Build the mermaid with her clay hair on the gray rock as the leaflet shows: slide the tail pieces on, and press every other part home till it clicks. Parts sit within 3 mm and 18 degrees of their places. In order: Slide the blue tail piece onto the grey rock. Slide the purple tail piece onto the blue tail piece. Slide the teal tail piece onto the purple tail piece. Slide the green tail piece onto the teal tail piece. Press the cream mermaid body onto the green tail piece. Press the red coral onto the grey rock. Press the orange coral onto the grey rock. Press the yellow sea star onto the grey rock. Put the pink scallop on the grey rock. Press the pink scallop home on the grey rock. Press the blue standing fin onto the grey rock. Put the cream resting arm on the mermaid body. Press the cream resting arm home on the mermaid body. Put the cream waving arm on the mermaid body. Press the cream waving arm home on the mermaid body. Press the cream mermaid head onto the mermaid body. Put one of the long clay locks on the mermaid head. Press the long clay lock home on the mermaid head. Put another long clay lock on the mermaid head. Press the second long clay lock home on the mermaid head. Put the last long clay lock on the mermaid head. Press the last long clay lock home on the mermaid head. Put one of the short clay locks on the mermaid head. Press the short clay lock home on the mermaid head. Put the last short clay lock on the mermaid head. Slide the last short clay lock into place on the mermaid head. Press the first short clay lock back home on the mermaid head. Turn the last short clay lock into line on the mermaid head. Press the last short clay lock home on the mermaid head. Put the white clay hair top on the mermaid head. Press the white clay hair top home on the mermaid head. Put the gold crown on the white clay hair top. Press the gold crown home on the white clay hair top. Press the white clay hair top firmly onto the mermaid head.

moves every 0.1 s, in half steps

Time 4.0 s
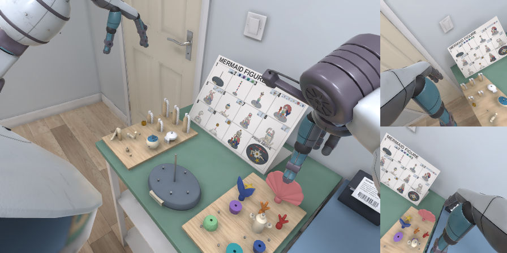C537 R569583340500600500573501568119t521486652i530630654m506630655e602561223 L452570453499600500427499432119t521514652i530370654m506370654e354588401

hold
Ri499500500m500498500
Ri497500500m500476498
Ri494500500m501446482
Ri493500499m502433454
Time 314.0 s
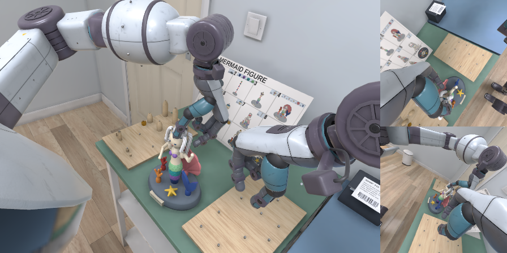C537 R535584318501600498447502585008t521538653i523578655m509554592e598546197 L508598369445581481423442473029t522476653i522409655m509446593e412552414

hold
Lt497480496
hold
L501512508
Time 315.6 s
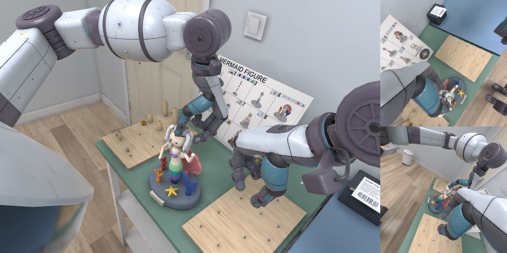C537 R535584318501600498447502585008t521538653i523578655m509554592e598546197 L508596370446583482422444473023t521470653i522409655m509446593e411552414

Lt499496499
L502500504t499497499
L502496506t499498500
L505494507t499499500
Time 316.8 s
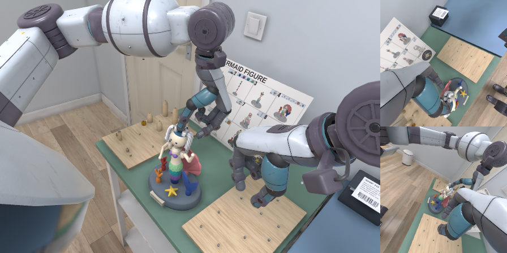C537 R535584318501600498447502585008t521538653i523578655m509554592e598546197 L510593372447583482422444473028t523475653i522409655m509446593e412551414

L499510498
L498512496t498498499
L496514495
L496512495
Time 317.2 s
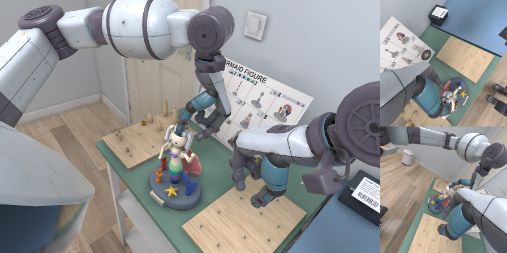C537 R535584318501600498447502585008t521538653i523578655m509554592e598546197 L510595372447583482422444473028t522476653i522409655m509446593e412552414

L499512498
L500512500
L500514500t500497500
L500514500t500496500e496498500
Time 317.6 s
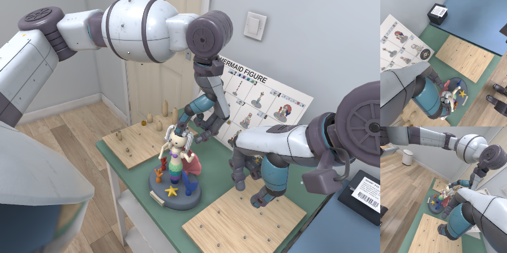C537 R535584318501600498447502585008t521538653i523578655m509554592e598546197 L509597371447583482422444473030t520478653i522409655m509446593e412553414

L500514500
L501516502t501493500
L501520502t501492500
L499522503t501489500
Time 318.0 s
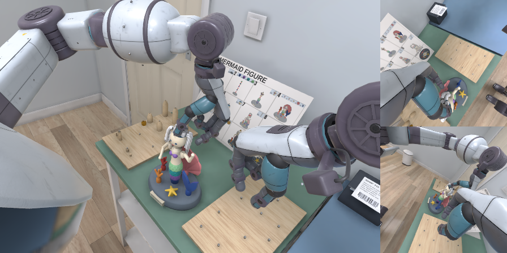C537 R535584318501600498447502585008t521538653i523578655m509554592e598546197 L510598371446582482422443473034t520482653i522409655m509446593e412552414

L499524503t501487500
L499526503t502484499
L499528503t502482499
L497530503t503479498
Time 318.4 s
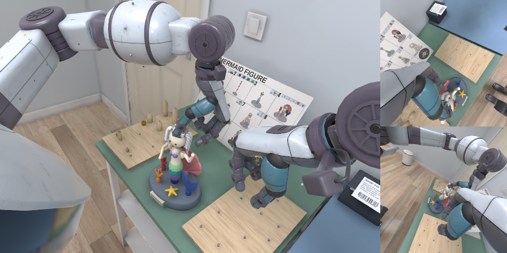C537 R534584318501600498447502585008t521538653i523578655m509554592e598546197 L510599371445582482423442473038t520485654i522409655m509446593e413553414

L500502504499500498500t503477498
Lt503474498
Lt503475497
Lt502476497
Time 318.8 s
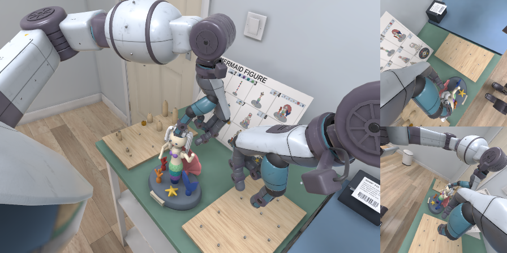C537 R535584318501600498447502585008t521538653i523578655m509554592e598546197 L510598371444581482423441474032t521480654i522409655m509446593e413553414

hold
Lt502476496
L500510504500500496500
L497502503501500493500t503475495
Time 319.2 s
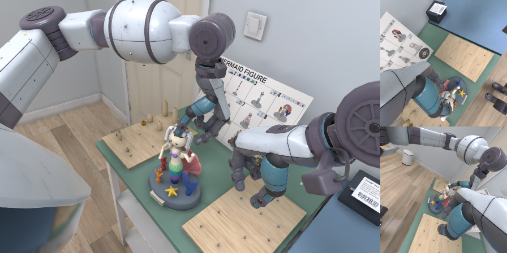C537 R534584318501600498447502585008t521538653i523578655m509554592e597546197 L509598371445581482423442474030t521478654i522409655m509446593e413553414

L497494503t502475495
L499492503
L501492502
L503488501t501485496
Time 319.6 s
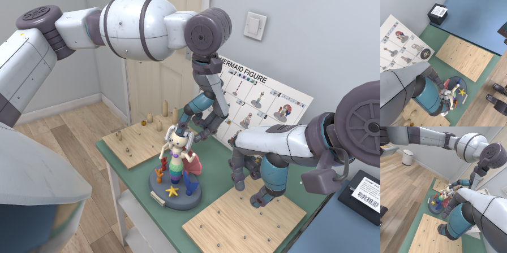C537 R534584318501600498447502585008t521538653i523578655m509554592e598546197 L508595371446583482422444473019t523466652i522409655m509446593e411552414

L504484500t500489497
L503476501t500493498
L502470499t499498499
L502468499500500500500t499500500i500504500
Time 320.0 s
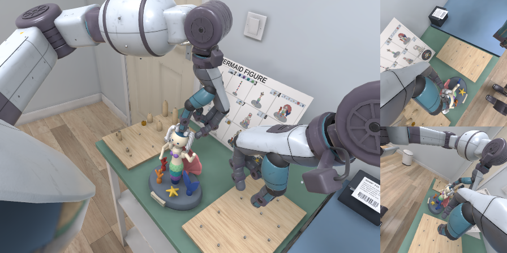C537 R535584318501600498447502585008t521538653i523578655m509554592e598546197 L509591371447583482421444473014t524461651i522408655m509446593e411551414

L503474501t498504500i500501500e505482496
L501484502t499512502
Lt499512502
L500498500t500510502
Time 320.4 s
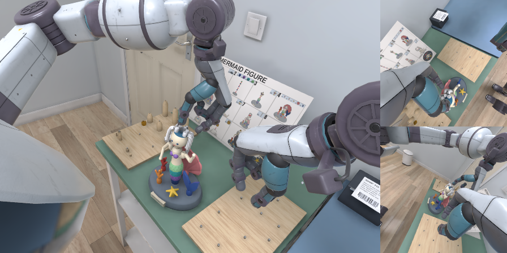C537 R535584318501600498447502585008t521538653i523578655m509554592e598546197 L509588371447583482422444473022t521470652i522409655m509446593e411548413

Lt500505501
hold
hold
L497492503
L494486507
